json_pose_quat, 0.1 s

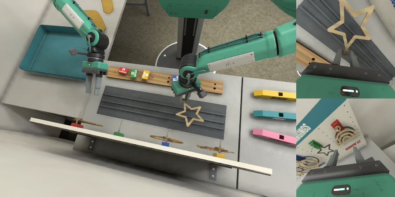R 647 -341 237, 92 1 -38, -15 -91 -39, 50. L 571 30 91, 30 -1 -95, 51 -84 17, 26. Base. Camera 822 23 837, -29 -20 -94, -21 97 -14
{"right": {"position": [0.647, -0.341, 0.237], "rotation": [0.124, -0.813, 0.174, -0.542], "gripper": 0.050}, "left": {"position": [0.571, 0.030, 0.091], "rotation": [0.046, 0.949, 0.277, 0.144], "gripper": 0.026}, "base": [0.000, 0.000, 0.000]}

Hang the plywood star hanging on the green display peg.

{"right": {"position": [0.624, -0.339, 0.228], "rotation": [0.143, -0.830, 0.231, -0.486]}, "left": {"position": [0.575, 0.020, 0.103], "rotation": [0.068, 0.920, 0.343, 0.175], "gripper": 0.000}}
